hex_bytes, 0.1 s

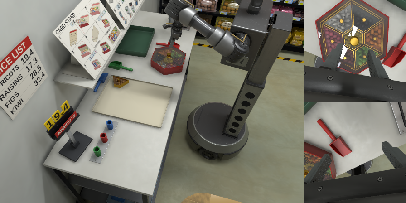R 164 983 1631, 0 100 0, 56 0 83, 110. L 126 1003 1335, -24 97 0, 2 0 100, 52. Base. Camera 1186, 0 78 63, 100 1 0

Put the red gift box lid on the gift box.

8008008008008008000008038007BC7F8808801873800800800
